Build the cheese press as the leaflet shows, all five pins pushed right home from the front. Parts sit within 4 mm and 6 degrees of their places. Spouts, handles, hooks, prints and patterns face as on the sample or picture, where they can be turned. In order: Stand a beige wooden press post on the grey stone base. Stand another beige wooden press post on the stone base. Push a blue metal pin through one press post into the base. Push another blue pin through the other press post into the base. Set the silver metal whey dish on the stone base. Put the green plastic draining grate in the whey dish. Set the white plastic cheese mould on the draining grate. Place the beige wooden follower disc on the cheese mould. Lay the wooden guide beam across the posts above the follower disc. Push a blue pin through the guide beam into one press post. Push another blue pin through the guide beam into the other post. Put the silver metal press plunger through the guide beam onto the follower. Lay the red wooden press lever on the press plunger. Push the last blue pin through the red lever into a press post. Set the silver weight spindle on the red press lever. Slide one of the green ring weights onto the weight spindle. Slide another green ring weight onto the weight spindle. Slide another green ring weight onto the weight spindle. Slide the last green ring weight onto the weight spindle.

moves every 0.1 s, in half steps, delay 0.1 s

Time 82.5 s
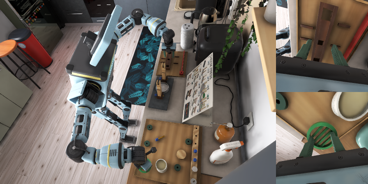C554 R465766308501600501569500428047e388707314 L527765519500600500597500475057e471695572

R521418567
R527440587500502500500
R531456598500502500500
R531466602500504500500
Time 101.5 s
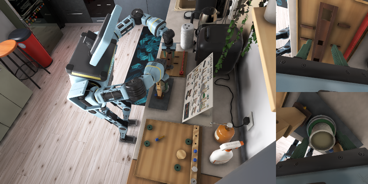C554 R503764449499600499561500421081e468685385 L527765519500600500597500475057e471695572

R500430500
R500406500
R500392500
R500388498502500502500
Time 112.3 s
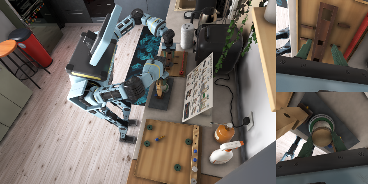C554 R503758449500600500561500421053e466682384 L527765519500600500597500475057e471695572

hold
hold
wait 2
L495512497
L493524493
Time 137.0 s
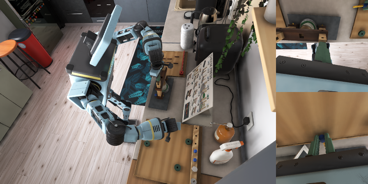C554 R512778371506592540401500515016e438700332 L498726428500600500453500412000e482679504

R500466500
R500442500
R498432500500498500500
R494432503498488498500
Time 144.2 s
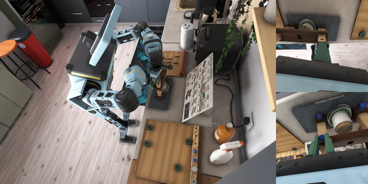C554 R489747432543590488528499596016e458678364 L498729427500600499454500411000e482681504

hold
hold
R508500497
R502500498499502496518
R500500498
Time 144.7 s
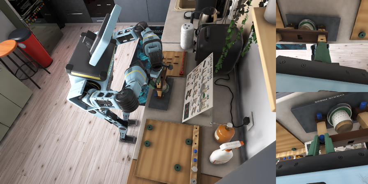C554 R489747432542590488528499596016e458678364 L498729427501600499454500411000e482681504

hold
hold
hold
hold
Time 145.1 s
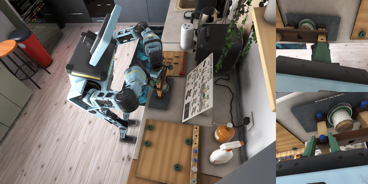C554 R489747432544589488529499596034e458678364 L498729427500600500454500411000e482681504

R488492504 L500502500
R474482504e492480503 L501484504e502502500
R461466484e477470482 L505464515e494476513
R453456459502502502500e460470454 L510454535e497468531
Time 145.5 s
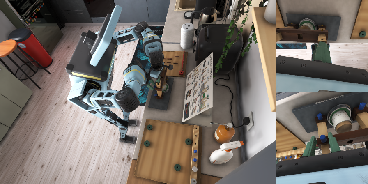C554 R486745432544589488529499596034e458676364 L498728428500600500454500411000e482681504

R459460446507512505500e456482441 L519458564e504476560
R470480444510522511500 L527480591e510494584
R486492454512528512500 L536490606e508500594
R492500465514532512500 L534502608e504508597
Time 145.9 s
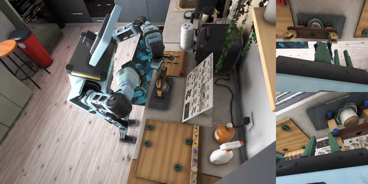C554 R478738422540591488537496593034e449672353 L501720440500600500454500411000e482677516

R495502468516534511500 L531514602e501516591
R495504468516532513500 L527524591e499518577
R495502468514532514500 L518528558
R495504470514532512500 L508528525
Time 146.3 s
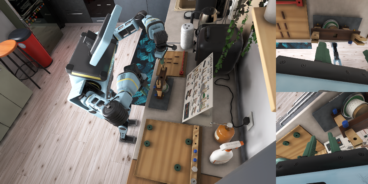C554 R477737415529595491558490581034e444676345 L509722462500600499454499411000e483679535

R495502468514532512500 L503520508
R495502468514532512500
R495502470516532511500
R497502470516532511500
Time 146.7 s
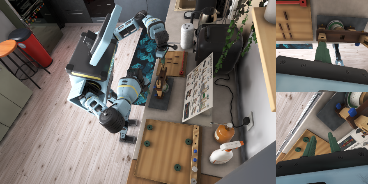C554 R475738408518598495577489563034e439679338 L510726466500600500454500411000e483681539

R501504467516532511500
R502504465516532510500
R506504463517532507500e463516472
R510506462517530507500
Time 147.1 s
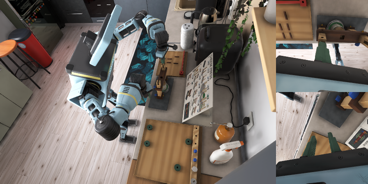C554 R475738401510599504591489541034e432684331 L510726466500600500454500411000e483681539

R513506459517532507500
R517506457519532505500
R521508456519532503500
R525510453516532501500
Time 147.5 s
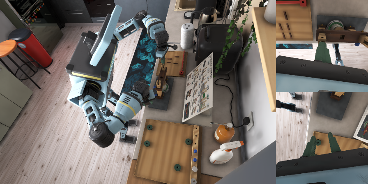C554 R478739393507598516598490517034e424689325 L510726466500600500454500411000e483682539

R528510451516532501500
R532510448518532499500
R535512445518534497500
R539512443517534495500
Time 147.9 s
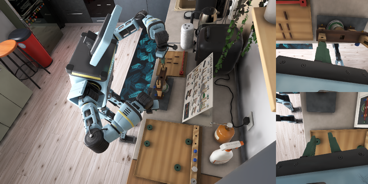C554 R485741382512596527599490492034e417694321 L510726466500600500454500411000e483682539

R541514442515532495500
R545514440515532493500e481510493
R550514437517532493500
R554514434517532491500
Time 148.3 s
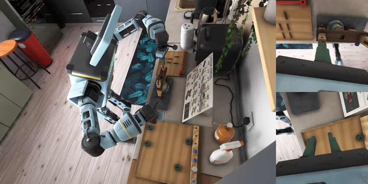C554 R494744370522591535594490466034e411698318 L510726466500600500454500411000e483682539

R555518432514532489500
R555516432514532489500
R555516432514532489500
R557516432516534487500
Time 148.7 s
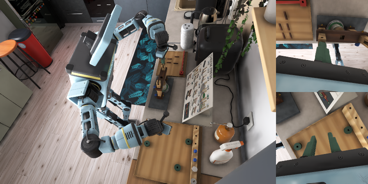C554 R504747357535585538584490446034e410701317 L510726466500600500454500411000e483681539

R557516432516532487500
R557516432514532489500
R557514432514532489500
R557514430514532489500e526508508
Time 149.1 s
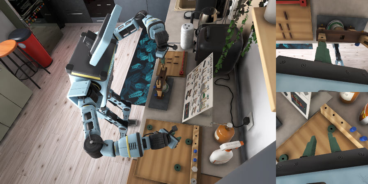C554 R519750340553576538565492424034e412704318 L510726466500600500454500411000e483681539

R555516428514532487500e526510508
R554514432514532487500
R542512448513524492500
R529504465507516495500
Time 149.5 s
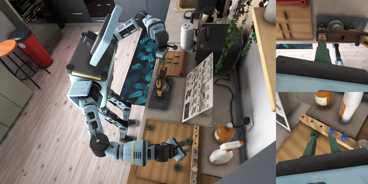C554 R531754325567567532545498411034e418707320 L510726466500600500454500411000e483682539

R515504481504510497500
hold
R500500500
hold
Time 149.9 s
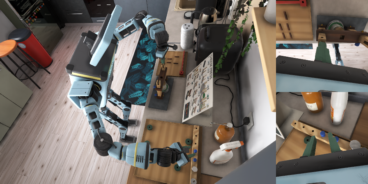C554 R535755321571564529537500407034e421709321 L510726466500600500454500411000e483682539

R500502500
R507508503
R513516506502498500500
R519522507
R521526507502498500500
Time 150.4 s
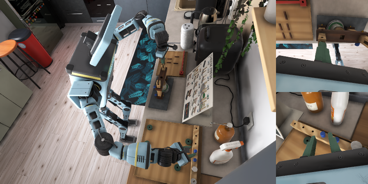C554 R536756321571564530538501407034e423710322 L510726466500600500454500411000e483682539

R519524507
R518522509
R515516508
R513514506
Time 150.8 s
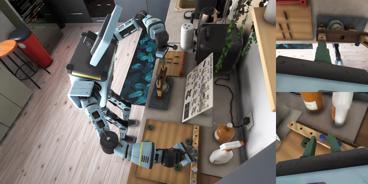C554 R541761323571564531539502408034e428713324 L510726466500600500454500411000e483682539

R508508501
hold
R500500500
R500500500500500500466
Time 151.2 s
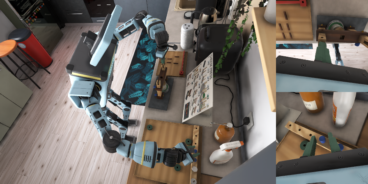C554 R542763323571564531539502408034e430714326 L510726466500600500454500411000e483682539

R500500500
hold
hold
hold
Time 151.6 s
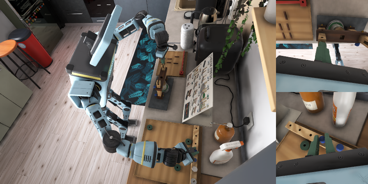C554 R543763324571564531539502408016e430714326 L510726466500600500454500411000e483682539

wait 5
Re496514501
hold
Re496520501
R500498500
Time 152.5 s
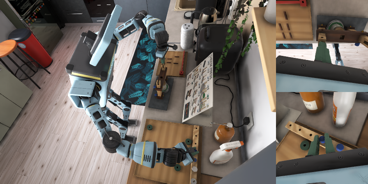C554 R542763324571564531539502408016e430716326 L510726466500600500454500411000e483681539

R500484500e496508499
R500462500
R500442500
R497428507500498500500
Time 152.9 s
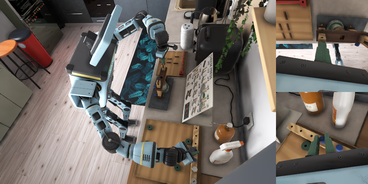C554 R542760323571564531539502408016e429717325 L510726466500600500454500411000e483682539

R481434521494492503500
R464450537491484506500
R444474556486476511500
R432490568484470513500
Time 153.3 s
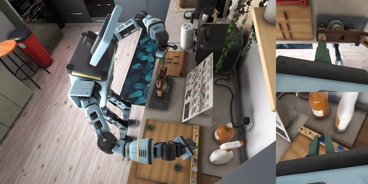C554 R538746328568566532544499410016e425711323 L510726466500600500454500411000e483682539

R429496573482468513500
R427498573482468513500
R427498573482468513500
R427498573482466513500
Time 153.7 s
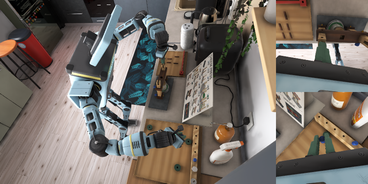C554 R523745342554576536563492423016e416708319 L510726466500600500454500411000e483682539

R427498573482466513500
R429496571482468513500
R427496571482468513500e494482499
R427496571482468513500
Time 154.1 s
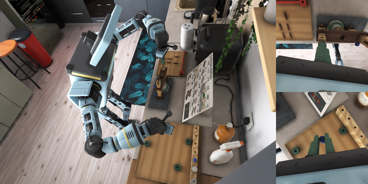C554 R507744358538586535580488442016e412706318 L510726466500600500454500411000e483682539

R431496570482468511500
R433498572480468512500
R437496573479468510500
R443496572479468510500
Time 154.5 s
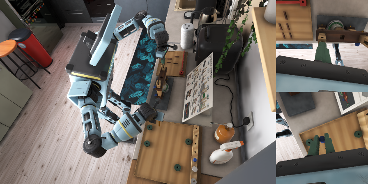C554 R492743373523593528593488464016e413703318 L510726466500600500454500411000e483682539

R449498571479468508500
R455498572479468506500e550476522
R460498574478466504500e555468527
R464498573480468501500e558468533
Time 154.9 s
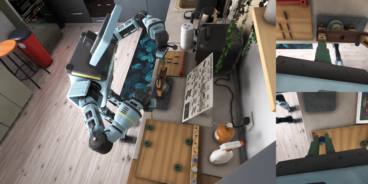C554 R481743386514597518598489486016e421700322 L510726466500600500454500411000e483682539

R471498572480468499500e566472542
R475500571479468497500e572472553
R482500574479468495500
R488500571479468495500
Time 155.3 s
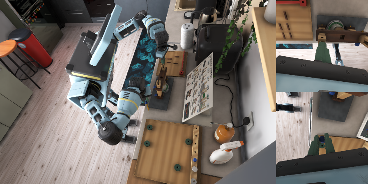C554 R473743403511599504598489515016e436693331 L510726466500600500454500411000e483682539

R494500572481468493500
R498500571482468491500
R502502573482468491500e559472585
R508502572482468489500
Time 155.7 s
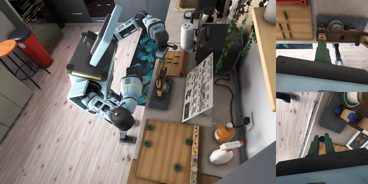C554 R471743419517598492591488540016e451688346 L510726466500600500454500411000e483682539

R512502569482468487500
R514502569482468487500
R516502570482468487500
R518502570484470487500
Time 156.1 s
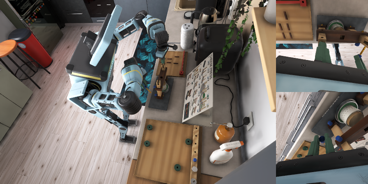C554 R473744434529594483577488562016e461683366 L510726466500600500454500411000e483682539

R518502570483468485500
R518500570481468485500
R518500570482468487500
R518502572484468487500e502484583
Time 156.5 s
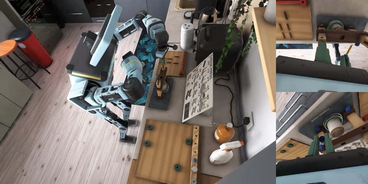C554 R477744449543588479559490580016e466680386 L510726466500600500454500411000e483682539

R516502572483468485500
R518502572484470487500
R524506571486474488500
R530514568488480490500e500526563
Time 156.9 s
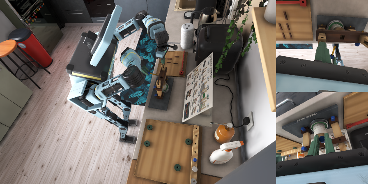C554 R480745465556580480538497592016e466678403 L510726466500600500454500411000e483682539

R527516552e509544541
R522516533500496498500e510548525
R511512514e507528507
Re502510502
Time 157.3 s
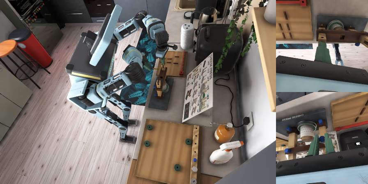C554 R486748476561577481529500596016e467686413 L510726466499600500454500411000e483682539

R500498498500500500500
R500500498
R502500498 L500504500
R505500491 L500510500
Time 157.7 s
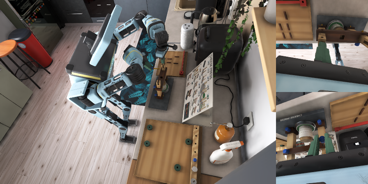C554 R486748477561577482529500596016e467687413 L510726466500600500454500411000e483682539

R508500485500502498500 L502516500
R512500486 L502518498
R514500489500502500500 L502516500
R515498491 L500514500
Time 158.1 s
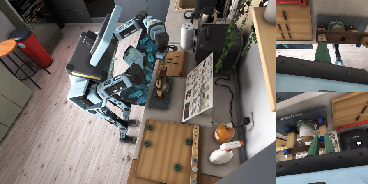C554 R488748474562576481530500596016e468687411 L510729465500600500454500411000e483683539

R513500494 L500518500
R513500496
R515500495
R515500495
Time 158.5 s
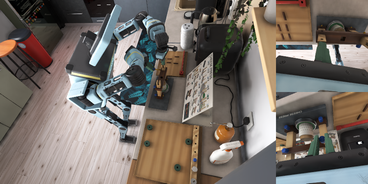C554 R490748474561577481530500595016e468686410 L510729465501600500454500411000e484683539

hold
hold
hold
R517500493
R527500489
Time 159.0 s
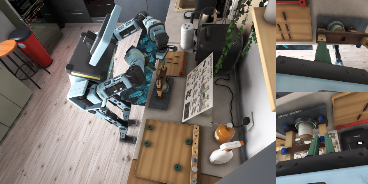C554 R491748473561577481530500595016e468687409 L510729465501600500454500411000e484683539

R535500488
R538500487
R538500485
R536500486
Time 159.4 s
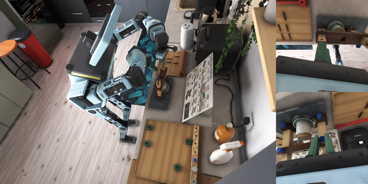C554 R495748472561577481530500595016e468687407 L510729465501600500454500411000e484683539

R531500489
R529500489
R527500489
R523500490
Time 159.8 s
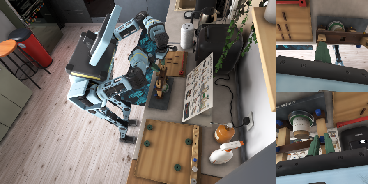C554 R500748471561577481530500596016e469687406 L510729465501600500454500411000e484683539

R517500491
L498518500500502502500
hold
hold
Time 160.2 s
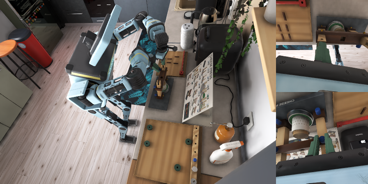C554 R501748470561577482529499596016e469687405 L510729465501600499454500411000e484683539

R509500494
R502500498499502496518
hold
R500502500
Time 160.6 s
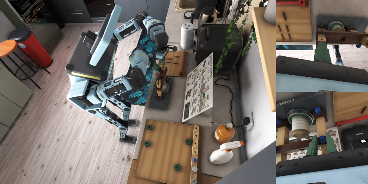C554 R501748470561577481530499595023e469687405 L510729465501600499453500411000e484683539

hold
hold
hold
R488492504 L500502500
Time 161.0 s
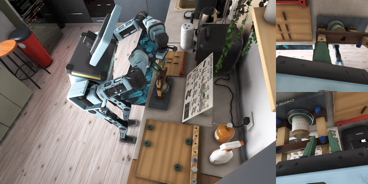C554 R501748470562576481530499595034e469687405 L510729465500600500453500411000e484683539

R472480503 L502488502500498500500
R458464481 L503472504500492500500
R452456453500502502512 L505466505500484500524e492476499
R454464433505514505500e490464443 L510482511500466500500
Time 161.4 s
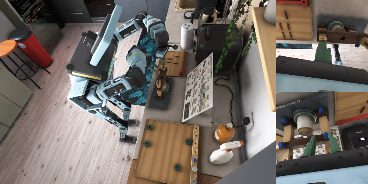C554 R494742468562576481530499595034e468684404 L511725466500600500457500410000e483682539

R461478425511524506500e486462441 L517504515500448500500
R470494428513530508500e488474441 L522516521500440500500
R477498435516534510500 L522512523500438500500
R477506437514536512500 L518518523500438502500
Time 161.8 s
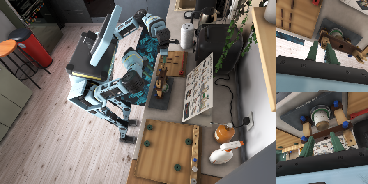C554 R486738452555581477546494588046e465677391 L514725470501600500494500400024e482680540

R478506439514536512500 L520516521500440500500e496498513
R478504441516534510500 L520514521500440500500
R478504439516534510500 L520514521500438500500
R478504439514534510500 L518518521500438500500
